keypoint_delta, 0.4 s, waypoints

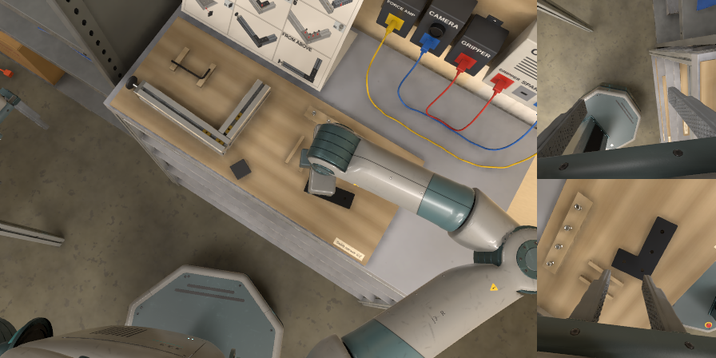R 116 945 250, 1 99 12, -11 12 -99, 50. L -479 827 257, 0 100 0, 56 0 83, 128. Base. Camera 1867, 1 97 24, 100 -1 0

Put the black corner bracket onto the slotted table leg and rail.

R538526478517511466481493474 L500500500 B500500500
